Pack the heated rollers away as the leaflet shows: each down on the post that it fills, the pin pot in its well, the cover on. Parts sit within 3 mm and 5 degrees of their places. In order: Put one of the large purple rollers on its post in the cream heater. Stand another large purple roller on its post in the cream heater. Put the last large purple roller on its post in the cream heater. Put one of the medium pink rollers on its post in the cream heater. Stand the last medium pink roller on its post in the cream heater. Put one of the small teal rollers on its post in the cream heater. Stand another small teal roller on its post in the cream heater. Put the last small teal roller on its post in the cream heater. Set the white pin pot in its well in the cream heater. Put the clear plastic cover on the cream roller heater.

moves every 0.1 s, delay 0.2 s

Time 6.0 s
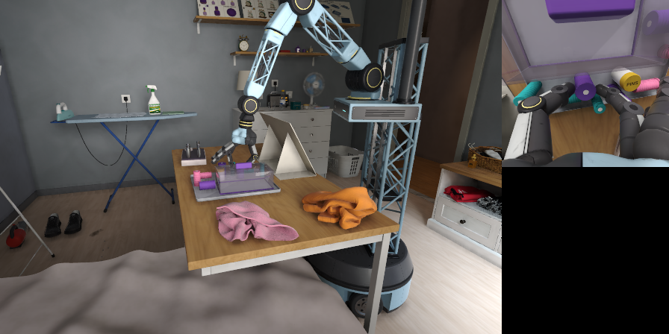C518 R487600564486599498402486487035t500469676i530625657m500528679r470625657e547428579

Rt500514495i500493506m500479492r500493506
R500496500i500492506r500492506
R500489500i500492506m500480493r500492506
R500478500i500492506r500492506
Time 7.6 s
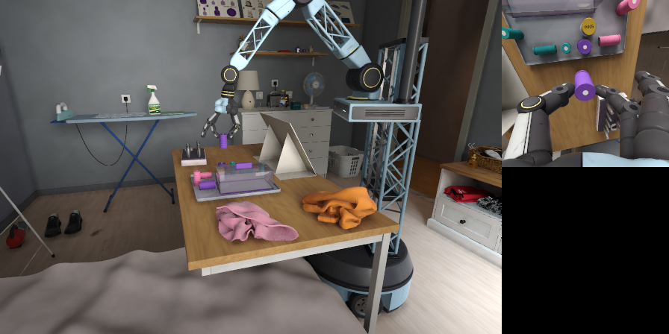C518 R464568590487599498402486487032t500470675i530595676m500526678r470595676e553414600

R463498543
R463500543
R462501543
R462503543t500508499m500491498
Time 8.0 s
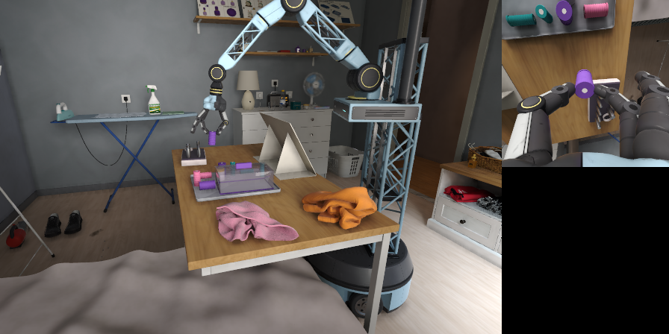C518 R449567606487599498402487487020t500474674i530595676m500517675r470595676e546420610

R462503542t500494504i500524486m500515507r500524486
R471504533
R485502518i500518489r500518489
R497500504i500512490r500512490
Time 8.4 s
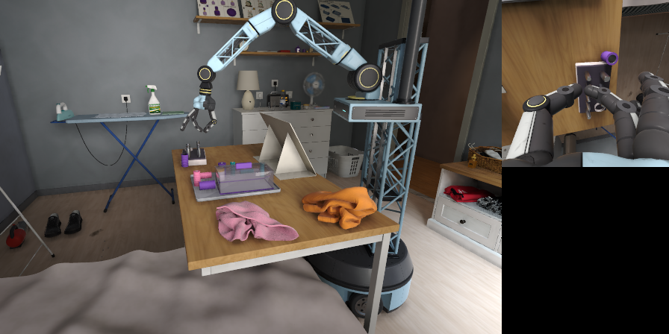C518 R433568623487599498402487487009t500480674i530607670m500513675r470607670e538430620

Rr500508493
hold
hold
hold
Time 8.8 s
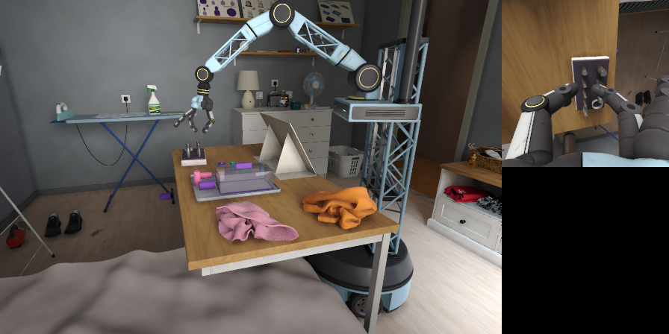C518 R431568625486599498402486487023t500475676i530623658m500522678r470623658e536433622

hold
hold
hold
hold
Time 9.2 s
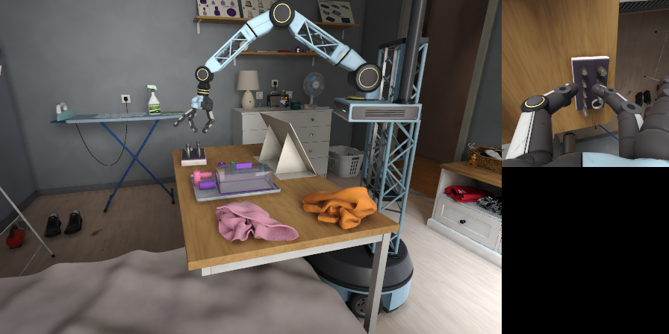C518 R431568625486599498402486487023t500475676i530624657m500522678r470624657e536433622

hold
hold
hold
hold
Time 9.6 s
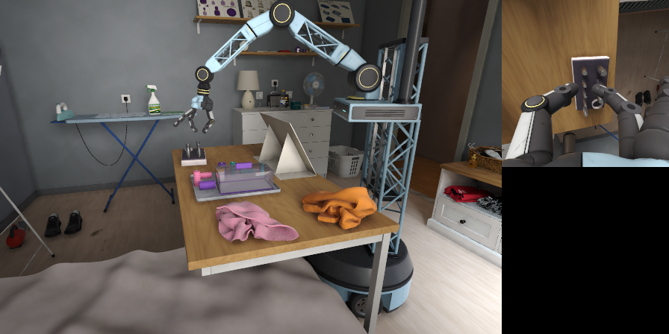C518 R431568625486599498402486487023t500475676i530624657m500522678r470624657e536433622

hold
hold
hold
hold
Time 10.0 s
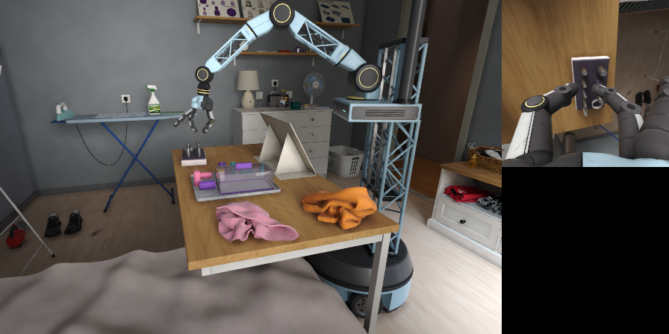C518 R431568625486599498402486487023t500475676i530624657m500522678r470624657e536433622

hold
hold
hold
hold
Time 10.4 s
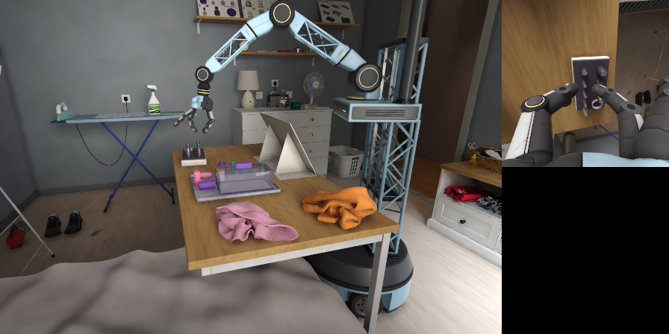C518 R431568625486599498402486487023t500475676i530624657m500522678r470624657e536433622

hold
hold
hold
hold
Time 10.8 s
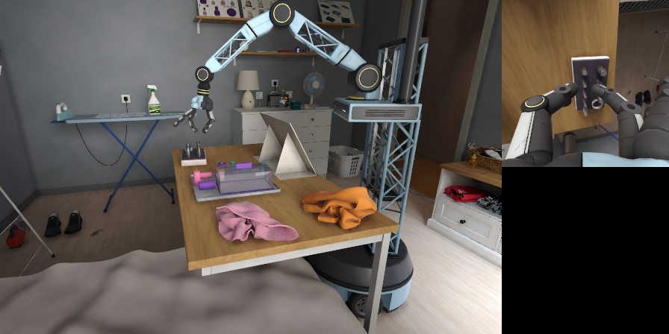C518 R431568625486599498402486487023t500475676i530624657m500522678r470624657e536433622

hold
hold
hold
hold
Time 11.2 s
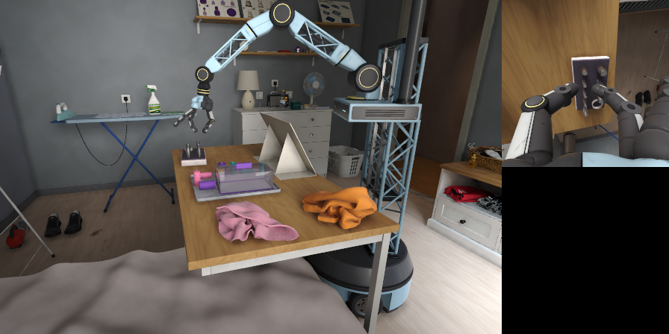C518 R431568625486599498402486487023t500475676i530624657m500522678r470624657e536433622

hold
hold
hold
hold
